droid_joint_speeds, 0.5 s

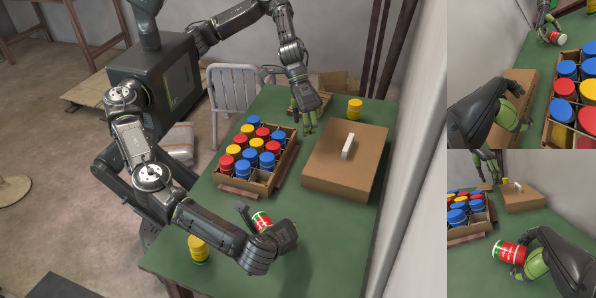R joints 80 43 -87 36 139 -90 -51, 533 -319 29, -46 37 -81, 62 78 0, 58, tips 15 10 125, 24 84 126, 7 83 125, -10 40 66, -21 39 60. L joints 117 31 -116 102 93 -40 29, 509 36 121, 1 1 -100, -71 70 0, 56, tips 15 -11 125, 24 -82 126, 6 -82 125, -10 -41 66, -21 -39 60. Torso joints 308. Base. Camera 750 -857 821, -39 65 -65, 89 44 -10

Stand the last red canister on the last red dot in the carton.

[0.00, 0.00, 0.00, 0.00, 0.00, 0.00, 0.00, 0.56, 0.000, 0.010, 0.000, 0.000, -0.015, 0.000, 0.000, -0.013, 0.000, 0.000, 0.000, 0.000, 0.000, 0.000, 0.000, 0.00, 0.00, 0.00, 0.00, 0.00, 0.00, 0.00, 0.42, 0.000, 0.000, 0.000, 0.000, 0.000, 0.000, 0.000, 0.000, 0.000, 0.000, 0.000, 0.000, 0.000, 0.000, 0.000, 0.000, 0.000, 0.000, 0.000]
